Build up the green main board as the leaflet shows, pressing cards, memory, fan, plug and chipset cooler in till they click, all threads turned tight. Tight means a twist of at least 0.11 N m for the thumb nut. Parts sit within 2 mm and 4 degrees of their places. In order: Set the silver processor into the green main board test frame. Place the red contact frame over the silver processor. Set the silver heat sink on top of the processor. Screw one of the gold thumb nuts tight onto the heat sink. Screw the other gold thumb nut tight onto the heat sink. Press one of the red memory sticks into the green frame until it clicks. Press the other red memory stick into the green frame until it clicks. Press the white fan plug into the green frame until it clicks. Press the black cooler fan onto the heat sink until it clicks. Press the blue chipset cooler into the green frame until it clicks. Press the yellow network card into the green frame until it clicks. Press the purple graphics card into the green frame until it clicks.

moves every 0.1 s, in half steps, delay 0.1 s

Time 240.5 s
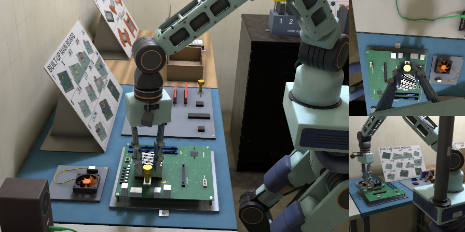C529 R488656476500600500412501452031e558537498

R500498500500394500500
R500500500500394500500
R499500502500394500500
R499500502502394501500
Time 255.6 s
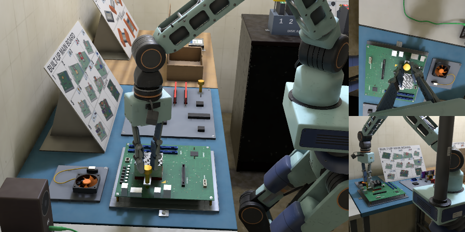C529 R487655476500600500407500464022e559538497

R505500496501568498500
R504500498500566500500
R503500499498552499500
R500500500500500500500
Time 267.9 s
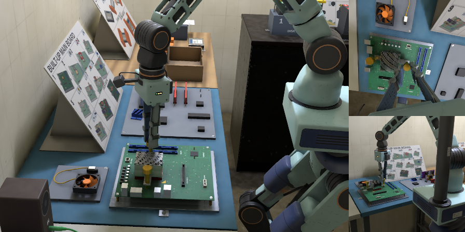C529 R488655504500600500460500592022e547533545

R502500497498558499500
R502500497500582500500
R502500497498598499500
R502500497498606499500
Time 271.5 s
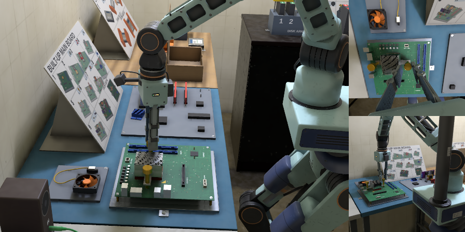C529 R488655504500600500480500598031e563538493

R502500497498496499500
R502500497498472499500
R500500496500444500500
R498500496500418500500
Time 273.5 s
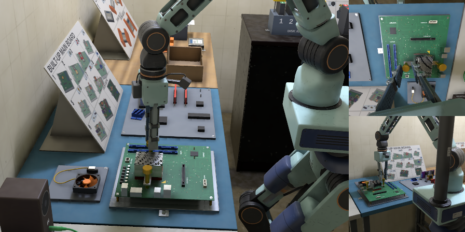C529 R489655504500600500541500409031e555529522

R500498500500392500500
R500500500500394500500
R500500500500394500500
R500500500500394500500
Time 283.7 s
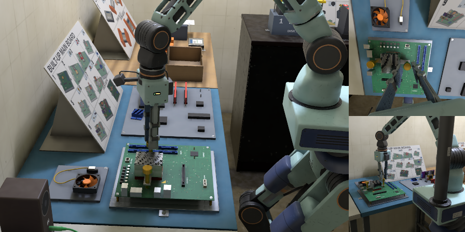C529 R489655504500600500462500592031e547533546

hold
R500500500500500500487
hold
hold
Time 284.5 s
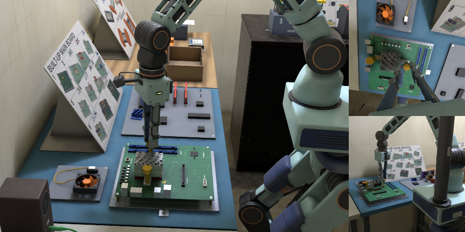C529 R488655504500600500459500591022e547533546

hold
hold
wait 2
R502500497500528500500
R502500497500558500500
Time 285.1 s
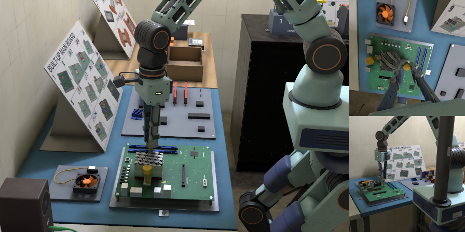C529 R488655504500600500466500594022e547533545

R502500497500584500500
R502500497500600500500
R502500497498608499500
R502500497498608499500
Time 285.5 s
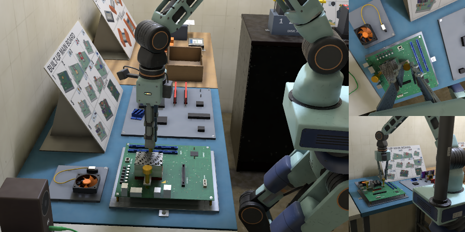C529 R488655504500600500534500594022e549531540

R502500497498608499500
R502500497500608500500
R502500497500610500500
R502500497498608499500
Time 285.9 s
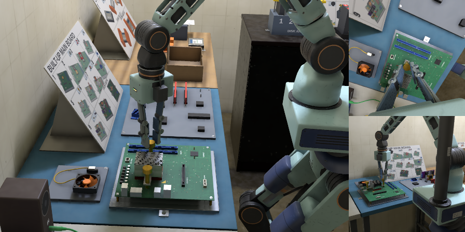C529 R488655504501600500587499550022e550530535

R503500495498608499500
R505500496500608500500
R505500496500608500500e514496464
R505500496498608499500
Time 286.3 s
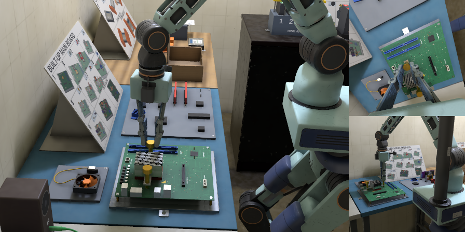C529 R488655504500600500596500473022e552530529

R505500496498608499500
R505500496498608499500
R506500494498608499500
R506500494498602499500
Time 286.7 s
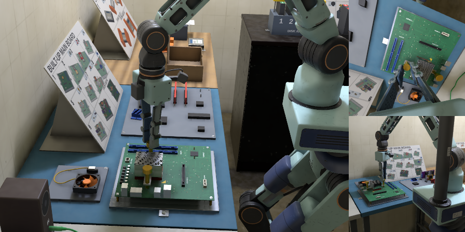C529 R488655505500600500538501408022e555529522

R506500494498578499500
R506500494498552499500
R506500494497540498500
R504500493497538498500
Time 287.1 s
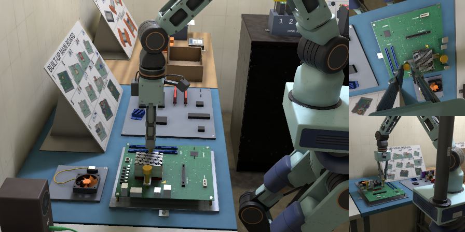C529 R488655505500600501494501400022e556530518

R504500493498536499500
R504502493498540499500
R507502492498566499500
R505502491497592498500
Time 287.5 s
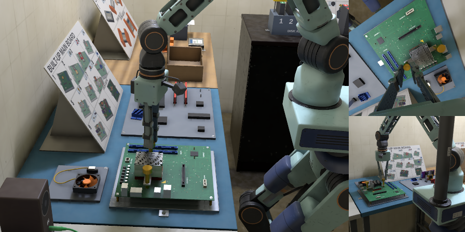C529 R488655505500600501467501406022e556530517

R505502491497604498500e509508466
R505502491497606498500
R505502491498608499500
R505502491498604499500
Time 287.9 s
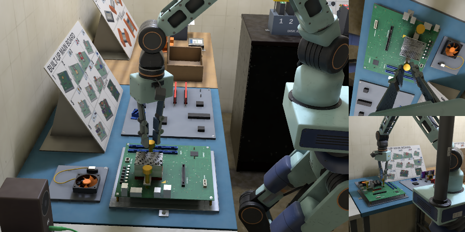C529 R488655505500600501406500465022e559532509

R505502491498578499500
R505502491498550499500
R505502491498538499500
R505502491498536499500
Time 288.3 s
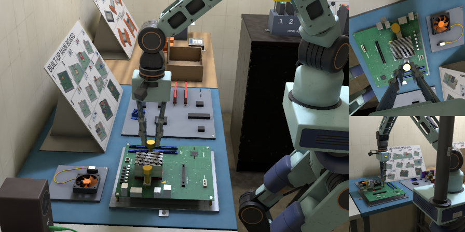C529 R488655505500600501400500506022e560533506

R505502491498536499500
R505502491497542498500
R506504490497566498500
R506504490497592498500
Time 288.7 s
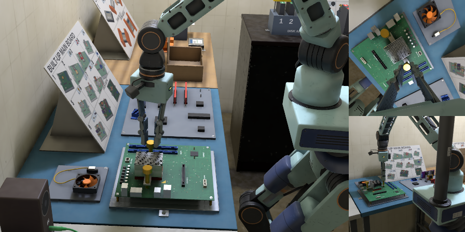C529 R488655505500600501410499544022e560534502

R506504490498604496500
R506504490498604496500e508522458
R506504490498592496500
R506504490499572497510
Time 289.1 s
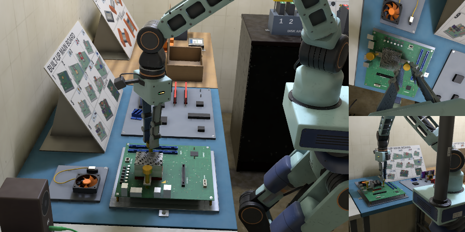C529 R488655505500600501462499593022e562537495

R506504490499542497509
R505504491
R499502497498502499500
hold
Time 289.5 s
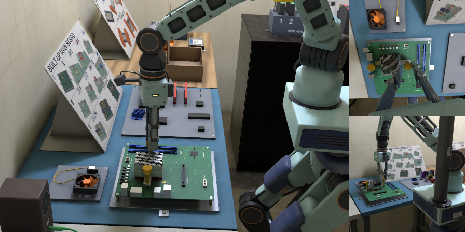C529 R489655504500600501480499598031e563539492

hold
R501500498498496499500
R501500498498472499500
R499500497499444502500
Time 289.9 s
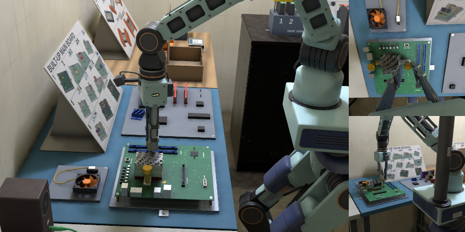C529 R489655504501600500472500596032e562538494

R499500497499418502500
R499500497499402502500
R499498497499392502500
R501498498500392500500
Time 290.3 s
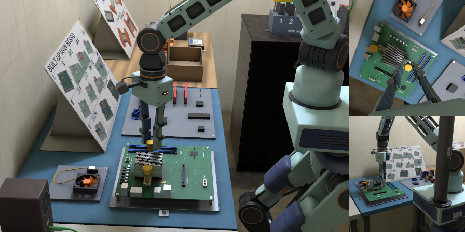C529 R489655504500600500418500557031e561535500

R501498498500392500500
R500498500499392502500
R500498500499392502500
R499500502500394500500
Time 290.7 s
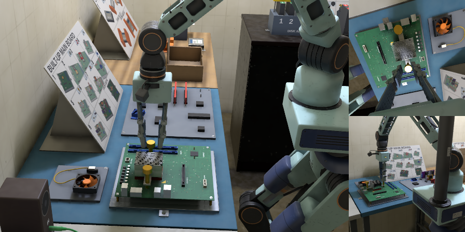C529 R489655504500600500402500480031e559532508

R499500502500394500500
R499500502500392500500
R500498500499394502500
R498498499499394502500
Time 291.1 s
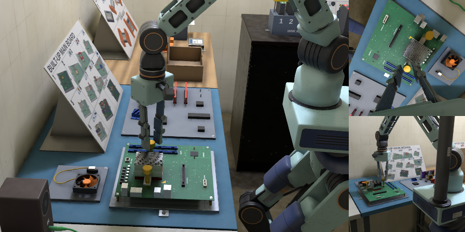C529 R489655504501600500438501422031e557531513

R500500500500392500500
R499500502502394501500
R500500500502394501500
R502500501500392500500
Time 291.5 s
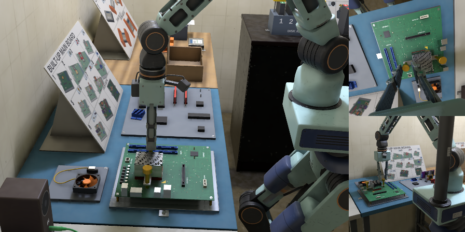C529 R489655504500600500522500403031e555530521

R499500502500394500500
R500500500500396500500
R500500500500394500500e495498520
R500500500500392500500
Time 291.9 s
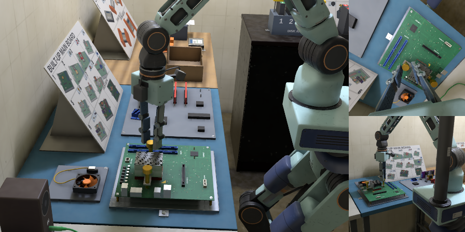C529 R489655504501600500585500448031e553529526

R500500500500392500500
R499500502500392500500
R499500502500394500500
R500500500500392500500
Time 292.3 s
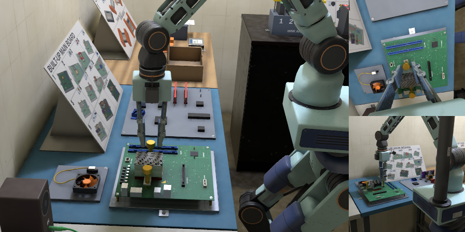C529 R488655504501600500597499525031e551530532

R502500501500392500500
R502500501499394502500
R500500500499394502500
R500500500502394501500
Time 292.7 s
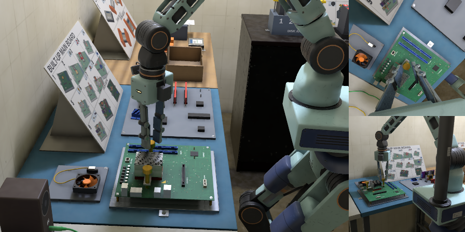C529 R489655504500600500549500587031e549531538

R499500502502394501500
R500500500500398500500
R500500500500410500500
R498500499500428500500
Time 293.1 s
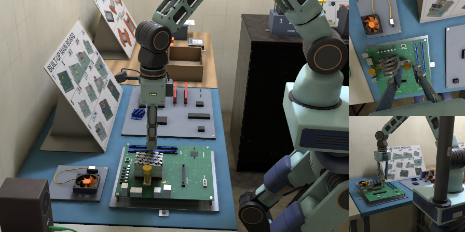C529 R489655504500600500477500597031e547533545

R500500500500460500500
hold
hold
R500500500500500500487
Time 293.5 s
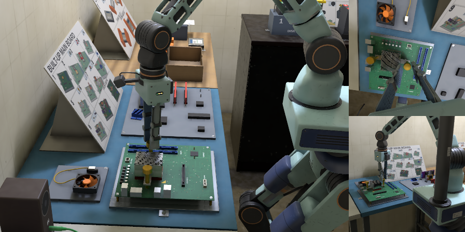C529 R489655504500600500459500591031e546533546

hold
hold
hold
hold
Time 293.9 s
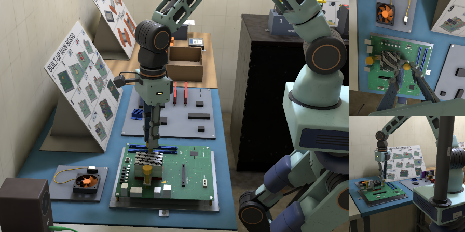C529 R488655504500600500459500591022e546533546

R501500498500500500495
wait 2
R502500497500528500500
R502500497498558499500
R502500497498582499500
R502500497498596499500
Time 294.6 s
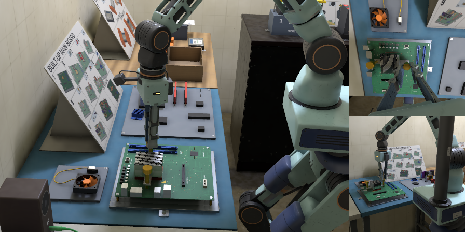C529 R488655504500600500486500599022e548532543

R502500497498602499500e513490466
R502500497498604499500
R502500497498604499500
R502500497498604499500
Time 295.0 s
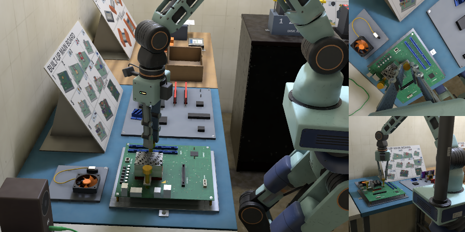C529 R488655504501600500549499587022e549531538

R502500497498604499500
R502498497500604500500
R502498497500604500500
R504498498500604500500
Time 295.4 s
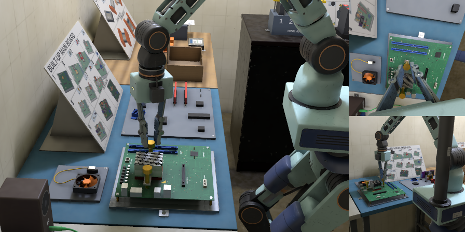C529 R488655504501600500598499519022e552530531

R504498498498602499500
R505498496498604499500
R505498496498604499500
R505498496498604499500
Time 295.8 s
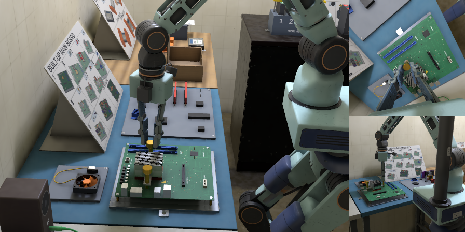C529 R488655504500600500584500446022e553529526

R505498496498604499500e513500466
R506498494498604499500
R506498494498604499500
R506500494498602499500
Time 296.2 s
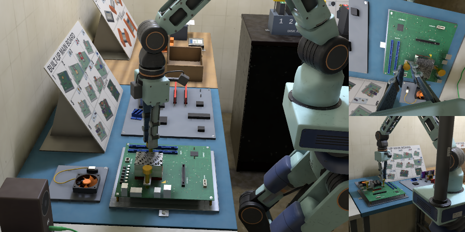C529 R488655505500600500532500405022e555530521

R506500494498590499500
R507500492497576498500
R507500492497570498500
R507500492497568498500
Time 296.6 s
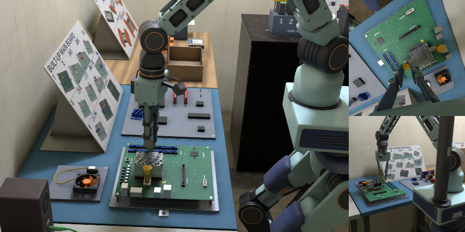C529 R488655505500600501460501408022e557530515

R507500492497568498500
R505500491497568498500
R505500491497570498500
R506500490498570499500
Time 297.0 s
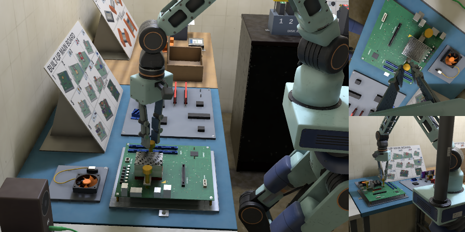C529 R488655505500600501421500439022e558531511

R506500490498568499500
R506500490497568498500
R506500490497568498500
R506500490497570498500
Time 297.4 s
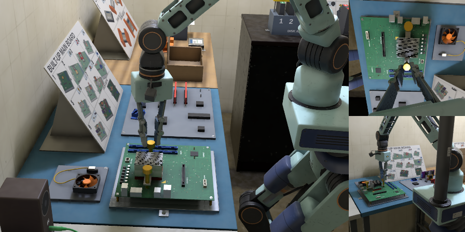C529 R488655505500600501401500485022e559532507

R506500490498570499500e507508472
R506500490498568499500
R504500489497568498500
R504500489497568498500
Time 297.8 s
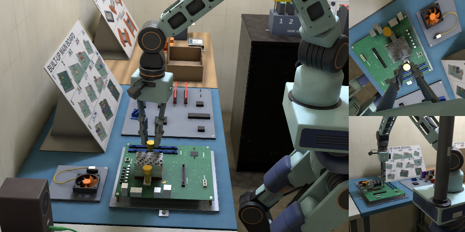C529 R488655505500600501405499530022e560533503

R504500489497568498500
R504500489498568496500
R504500489498570496500
R504500489498570499500
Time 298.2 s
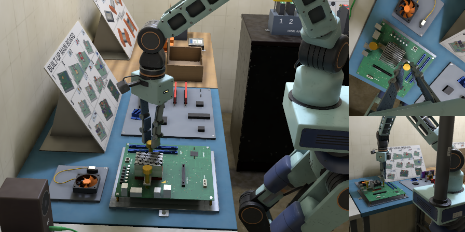C529 R488655505500600501436499577022e562536497

R504502489498568499500
R504502489497562498500
R503502490497540498500
hold
